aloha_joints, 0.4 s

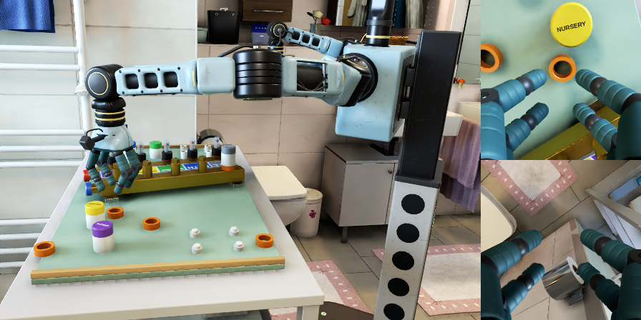R joints 96 63 -80 99 -85 104 127, 473 -308 188, 0 0 -100, -1 100 0, 34, tips 18 -25 131, 19 25 131, -19 25 131, -19 -24 131. L joints 113 72 -123 64 -79 84 -3, 468 572 87, -1 0 -100, 99 13 -1, 25, tips 19 21 131, 19 -20 131, -19 -20 131, -19 20 131. Torso joints 663. Base. Camera -156 1220 432, 42 -85 -31, -89 -46 4
[1.971, 1.260, -2.140, 1.122, -1.379, 1.461, -0.052, 0.22, 0.019, 0.021, 0.131, 0.019, -0.020, 0.131, -0.019, -0.020, 0.131, -0.019, 0.020, 0.131, 1.668, 1.093, -1.393, 1.735, -1.484, 1.818, 2.219, 0.30, 0.018, -0.025, 0.131, 0.019, 0.025, 0.131, -0.019, 0.025, 0.131, -0.019, -0.024, 0.131, 0.663, 0.000, 0.000, 0.000]

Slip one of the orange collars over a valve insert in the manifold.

[1.960, 1.264, -2.142, 1.124, -1.383, 1.440, -0.061, 0.22, 0.019, 0.020, 0.131, 0.019, -0.020, 0.131, -0.019, -0.020, 0.131, -0.019, 0.020, 0.131, 1.668, 1.092, -1.393, 1.734, -1.484, 1.818, 2.218, 0.30, 0.018, -0.025, 0.131, 0.019, 0.025, 0.131, -0.019, 0.024, 0.131, -0.019, -0.024, 0.131, 0.663, 0.000, 0.000, 0.000]
